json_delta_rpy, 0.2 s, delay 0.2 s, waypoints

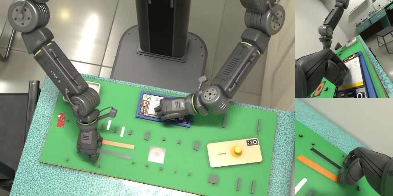R 591 -62 22, 1 18 -98, 100 1 1, 8, tips 14 25 91, 15 54 92, 6 36 62, -9 34 55, -18 33 50. L 419 104 37, 2 -39 -92, -29 88 -38, 0, tips 17 -37 67, 15 -39 104, 5 -36 63, -8 -34 55, -19 -33 50. Base. Camera 871 203 1462, -32 -10 -94, -22 98 -3

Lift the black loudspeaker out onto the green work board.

{"right": {"position": {"x": -2.8, "y": 2.6, "z": 10.9}, "rotation": {"roll": -0.6, "pitch": -0.1, "yaw": -0.1}, "grip": 0.27, "thumb": {"thumb_x": -1.0, "thumb_y": -10.0, "thumb_z": 1.0}, "index": {"index_x": -2.0, "index_y": 10.0, "index_z": -1.0}, "middle": {"middle_x": 0.0, "middle_y": 0.0, "middle_z": 0.1}, "ring": {"ring_x": -0.1, "ring_y": -0.1, "ring_z": 0.0}, "little": {"little_x": 0.3, "little_y": 0.0, "little_z": -0.2}}, "left": {"position": {"x": 0.4, "y": 0.0, "z": -7.8}, "rotation": {"roll": 0.4, "pitch": 0.2, "yaw": 0.1}, "thumb": {"thumb_x": 1.2, "thumb_y": -1.4, "thumb_z": 0.5}, "index": {"index_x": -1.0, "index_y": -5.2, "index_z": 1.1}, "middle": {"middle_x": 0.0, "middle_y": 0.0, "middle_z": -0.1}, "ring": {"ring_x": 0.0, "ring_y": 0.0, "ring_z": -0.1}, "little": {"little_x": 0.5, "little_y": 0.3, "little_z": 0.7}}, "base": {"forward": -0.3, "left": 0.0, "turn_left": 0.0}}
